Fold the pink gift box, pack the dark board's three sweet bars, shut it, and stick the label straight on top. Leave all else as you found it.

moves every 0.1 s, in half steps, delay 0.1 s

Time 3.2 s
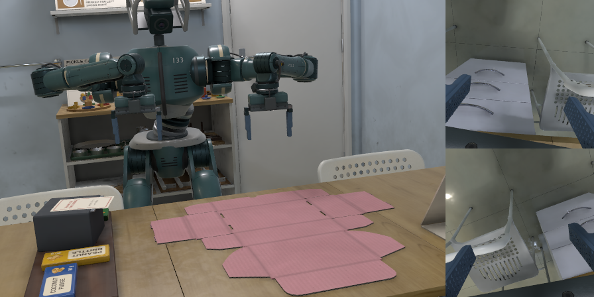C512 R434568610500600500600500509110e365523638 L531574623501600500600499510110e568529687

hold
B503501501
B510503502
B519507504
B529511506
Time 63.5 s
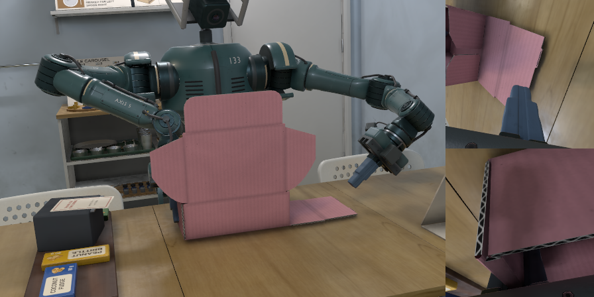C512 R470593506510587451598501521009e400514554 L569587533427567483565575515000e612545617

hold
hold
hold
R500498503
hold
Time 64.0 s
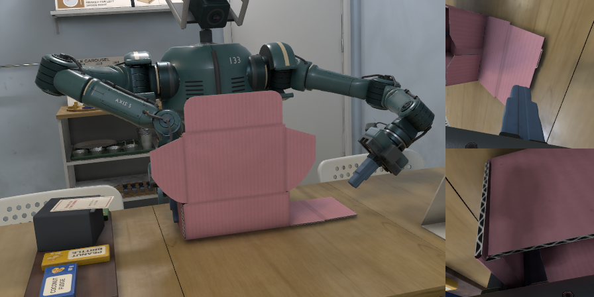C512 R471593506510587451598501521009e400514554 L569587533427567483565575515000e612545617

hold
hold
R497500500502498489500
R496500501505498479500
R494500499505500476500 L498500501
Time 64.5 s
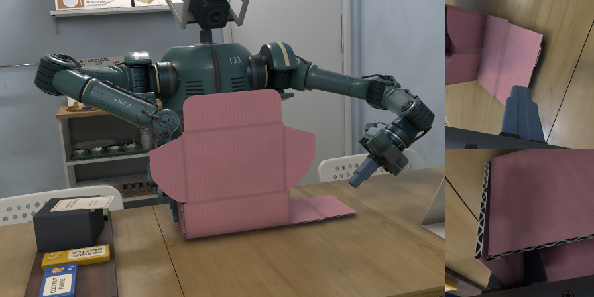C512 R470592507512587452598498521009e398514555 L569587533427567483565575515000e612545617

R496498498505500479500 L494502499
R497498500502500486500 L474514492
L450528482500502500500
L437534479e479512468
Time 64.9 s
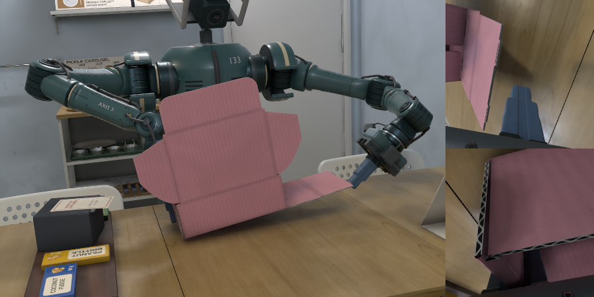C512 R469592506524586454596484521009e392517558 L568588533428567483565574515000e612545616

R502500499500500503500 L441528481502502499510
R503500500497500510500 L463496487502502496500
R504500502497500517500e531484485 L482468496500500493524
R507500502495500521500 L484452495
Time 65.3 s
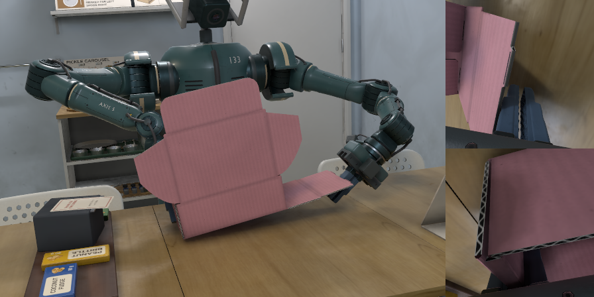C512 R469592506522586454597486521009e393516557 L556593528428568485566574515009e608547610

R506500501494500522500 L475452493500500497520
R500506500496500515500 L465456489502502496500
R500508500 L461462487502500493519
R498512501 L453470487501500492500
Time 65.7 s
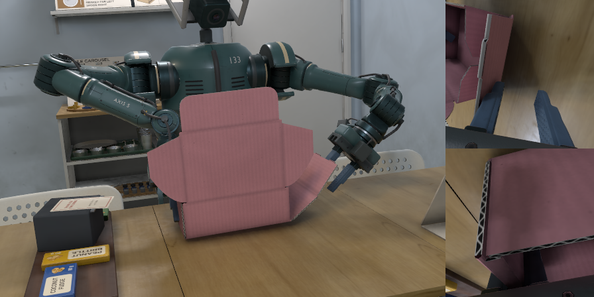C512 R471592507512586451598499521009e399514554 L552584527430570485568571515037e607543607

R500512500 L448478486501500492520
L445488483501500492500
R500504500 L445494483501500492512e474482465
L443500483498500491500
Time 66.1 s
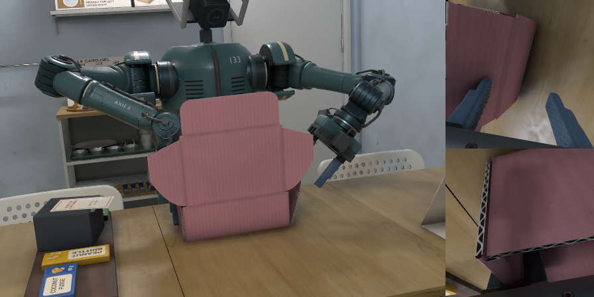C512 R470594507511587451598500521009e400515554 L540578523435575486573566515067e603539600

L443502483495500489500
L445504483489498485500
L451506484485498483496
L458510484485498479500
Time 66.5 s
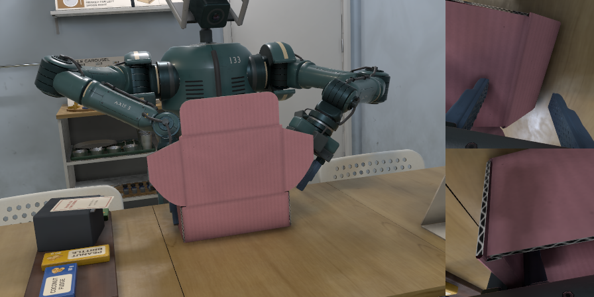C512 R470594507511587451598499520009e400515554 L528578520442580483579560514072e597536594

L466516488487498472495
L477522492488496467500
L486528495490494465495
L496532498490492465500
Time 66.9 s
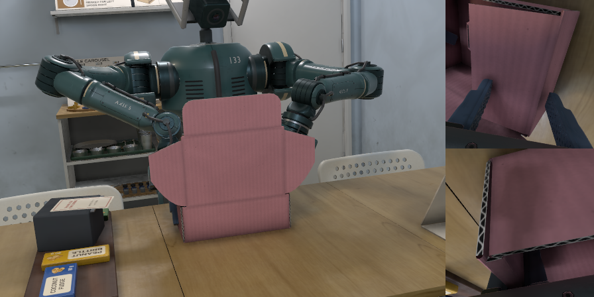C512 R470594507510587451598500520009e400515554 L521581517459587474589544510064e592532588

L500534500488490467489e473478480
L506536501488490467500e475480483
L506538505489490468487
L509542506489490471500
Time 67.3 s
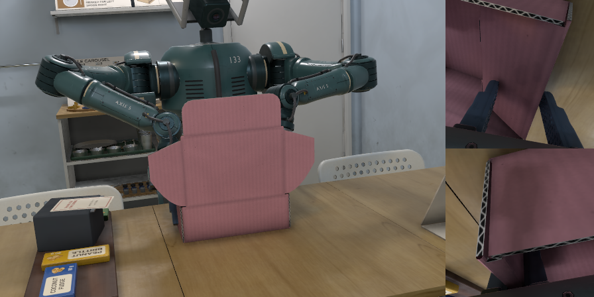C512 R470594507510587451598501520009e400515554 L521586516485592463597521513049e586527584

L506542505489490475490
L508534504487492479500
L505528504487494485468
L512516503492496493500
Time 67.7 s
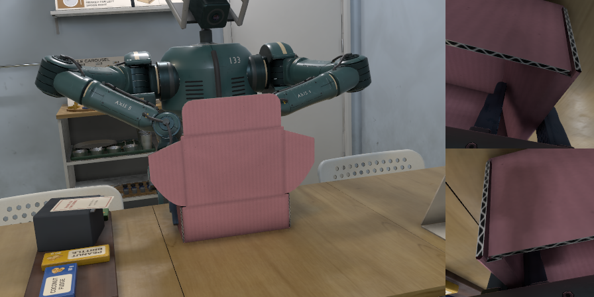C512 R470594507510587451598501520009e400515554 L523592517506589454598503519032e581526581

L516510505
L516508505
L512506503
L508504501
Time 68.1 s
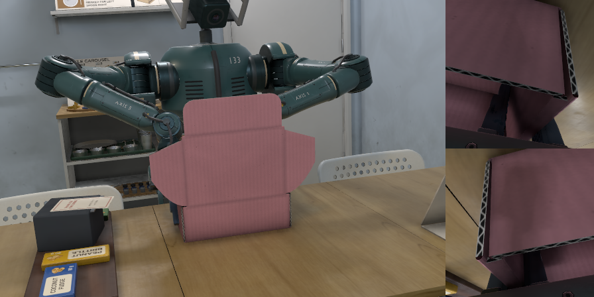C512 R471594507510587451598500521009e400515554 L524593518508586450598502521023e583527582

L508502501
L506500501
L504498499
hold
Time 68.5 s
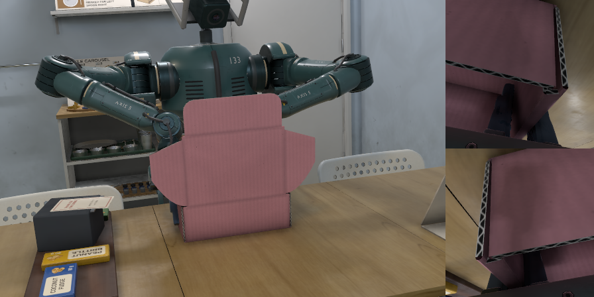C512 R470594507510587451598500521009e400515554 L525592518509586451598502521014e583526582

hold
hold
L497508500500500500497
L497524500
